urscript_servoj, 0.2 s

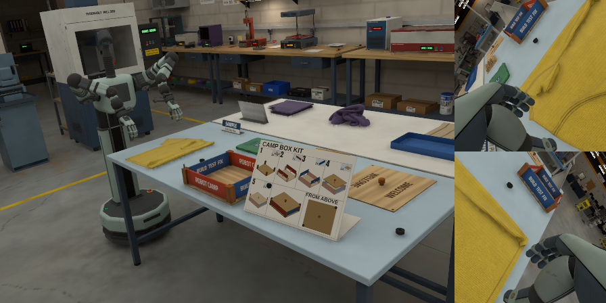R joints 123 29 45 96 44 8 -25, 586 -186 949, 1 -1 -100, 100 0 1, 55, tips 13 6 105, 18 73 105, 4 74 106, -11 73 102. L joints 129 31 47 117 50 16 -11, 506 161 947, 1 0 -100, -100 0 -1, 54, tips 13 -6 104, 18 -73 105, 4 -73 105, -11 -73 103. Torso joints 706. Base. Camera 2692 -1188 1613, -73 59 -34, 65 75 -10
servoj([2.1523, 0.5035, 0.7882, 1.6759, 0.7668, 0.1401, -0.4321]) # right
rq_move(81) # right
set_thumb([0.013, 0.006, 0.105]) # right
set_index([0.018, 0.073, 0.105]) # right
set_middle([0.004, 0.074, 0.106]) # right
set_ring([-0.011, 0.073, 0.102]) # right
servoj([2.2506, 0.5415, 0.8119, 2.0371, 0.8745, 0.2812, -0.1899]) # left
rq_move(83) # left
set_thumb([0.013, -0.006, 0.104]) # left
set_index([0.018, -0.073, 0.105]) # left
set_middle([0.004, -0.073, 0.105]) # left
set_ring([-0.011, -0.073, 0.103]) # left
set_torso([0.706])
set_base([0.000, 0.000, 0.0000])

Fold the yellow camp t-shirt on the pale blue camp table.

servoj([2.1585, 0.5076, 0.7884, 1.6884, 0.7706, 0.1444, -0.4277]) # right
set_thumb([0.013, 0.005, 0.105]) # right
set_index([0.018, 0.074, 0.105]) # right
set_middle([0.004, 0.074, 0.105]) # right
set_ring([-0.011, 0.074, 0.102]) # right
servoj([2.2555, 0.5439, 0.8123, 2.0459, 0.8780, 0.2835, -0.1840]) # left
rq_move(82) # left
set_thumb([0.013, -0.005, 0.104]) # left
set_index([0.018, -0.074, 0.105]) # left
set_base([0.003, 0.000, 0.0000])
